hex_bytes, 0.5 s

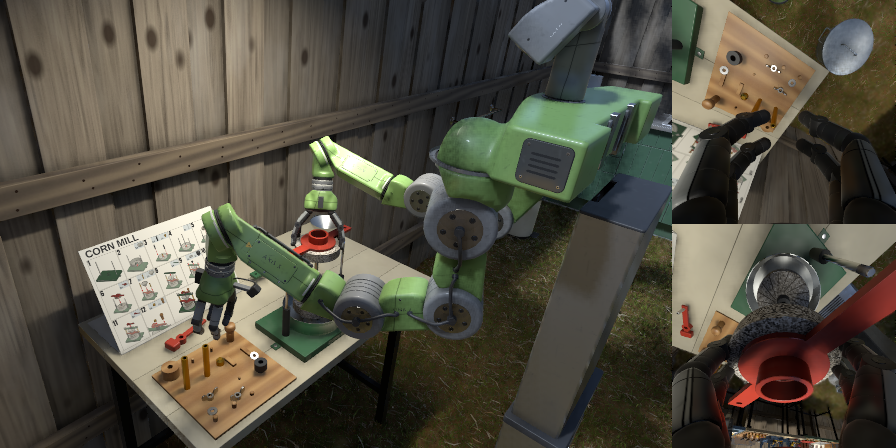R -2 660 1158, -1 95 -33, 100 0 -2, 103, tips 19 -60 148, 18 59 147, -18 65 147, -18 -69 147. L -220 686 809, -13 99 3, -20 0 -98, 30, tips 19 23 147, 18 -23 147, -18 -23 147, -18 23 146. Base. Camera 932, 3 46 89, 100 -7 0

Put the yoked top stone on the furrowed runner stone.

84E8079187F97F67E34CD80080080080080080080080D80080080D7F4800800800800800800C1F800800800800800800800800800800800800800800800
